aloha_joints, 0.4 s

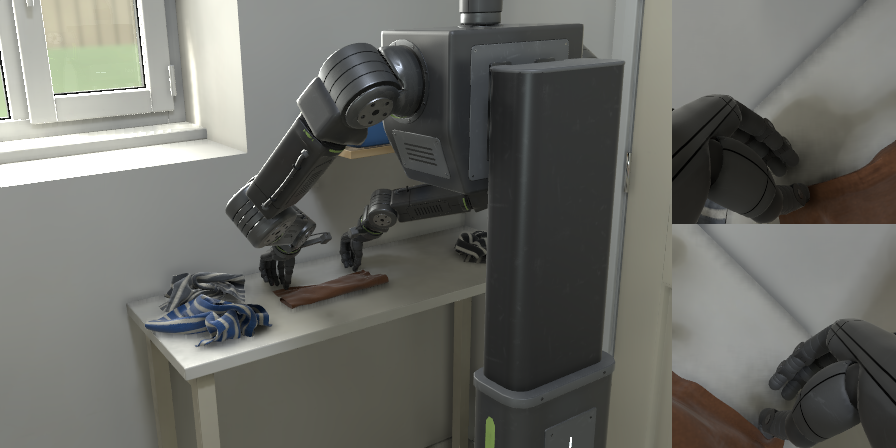R joints 34 18 -56 66 4 -46 54, 598 -103 820, 10 1 -99, 99 3 10, 16, tips 13 25 104, 18 53 106, 4 54 105, -10 53 102, -24 55 91. L joints 41 19 -69 65 9 -45 62, 597 86 819, 8 -2 -100, -100 5 -8, 15, tips 13 -26 104, 18 -53 105, 3 -53 105, -10 -53 103, -23 -55 92. Torso joints 853. Base. Camera -798 792 1420, 82 -50 -29, -53 -85 -3
[0.711, 0.324, -1.203, 1.135, 0.158, -0.784, 1.087, 0.18, 0.013, -0.026, 0.104, 0.018, -0.053, 0.105, 0.003, -0.053, 0.105, -0.010, -0.053, 0.103, -0.023, -0.055, 0.092, 0.596, 0.307, -0.984, 1.159, 0.072, -0.797, 0.942, 0.19, 0.013, 0.025, 0.104, 0.018, 0.053, 0.106, 0.004, 0.054, 0.105, -0.010, 0.053, 0.102, -0.024, 0.055, 0.091, 0.853, 0.000, 0.000, 0.000]

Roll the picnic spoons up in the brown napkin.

[0.714, 0.334, -1.196, 1.154, 0.147, -0.786, 1.091, 0.19, 0.013, -0.026, 0.104, 0.018, -0.053, 0.105, 0.003, -0.054, 0.105, -0.010, -0.054, 0.103, -0.023, -0.055, 0.092, 0.584, 0.314, -0.974, 1.185, 0.017, -0.788, 0.971, 0.19, 0.013, 0.024, 0.104, 0.018, 0.053, 0.106, 0.003, 0.054, 0.106, -0.010, 0.053, 0.102, -0.024, 0.056, 0.092, 0.853, 0.000, 0.000, 0.000]
